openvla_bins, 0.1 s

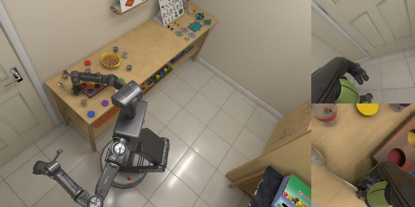R -700 -87 1744, -49 81 33, 24 -23 94, 0, tips 15 40 125, 22 51 126, 4 52 125, -12 47 121, -28 50 109. L -678 403 1268, -17 52 84, 95 31 0, 26, tips 15 -26 125, 24 -67 126, 6 -67 126, -10 -40 66, -21 -39 60. Base. Camera 1551, 18 -52 -83

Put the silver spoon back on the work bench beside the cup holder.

128 128 126 128 128 128 0 127 118 134 129 137 134 128 128 128 127 130 129 128 128 128 128 128 128 128 128 128 70 128 128 128 128 128 128 128 128 128 128 128 128 128 128 128 128 128 128
